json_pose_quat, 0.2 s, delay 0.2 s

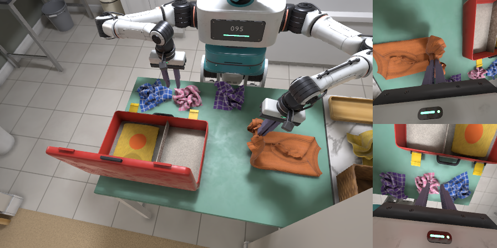R 325 -236 172, 0 0 -100, 0 -100 0, 33. L 491 137 154, 0 -25 -97, 1 -97 25, 4. Base. Camera 932 14 932, -48 -18 -86, -19 98 -9
{"right": {"position": [0.325, -0.236, 0.172], "rotation": [0.001, -1.000, -0.002, 0.000], "gripper": 0.033}, "left": {"position": [0.491, 0.137, 0.154], "rotation": [0.125, 0.992, 0.004, 0.001], "gripper": 0.004}, "base": [0.000, 0.000, 0.000]}

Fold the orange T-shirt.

{"right": {"rotation": [0.000, -1.000, -0.002, -0.001]}, "left": {"position": [0.491, 0.181, 0.165], "rotation": [0.175, 0.985, 0.004, 0.000]}}
